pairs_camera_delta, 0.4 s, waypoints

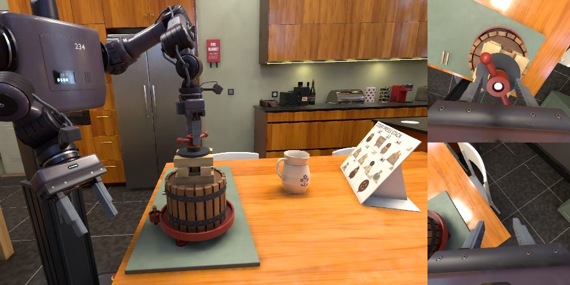R -221 146 436, 54 84 -7, -48 24 -85, 54. L -62 -12 706, 3 97 26, 35 23 -91, 60. Base. Camera 1265, -3 -97 -25

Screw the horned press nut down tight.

R: position x=+0 y=+0 z=+0 | L: position x=-1 y=-29 z=-8 rotation rx=+0.0 ry=+0.1 rz=+0.0 | base forward=+0 left=+0 turn_left=+0.0
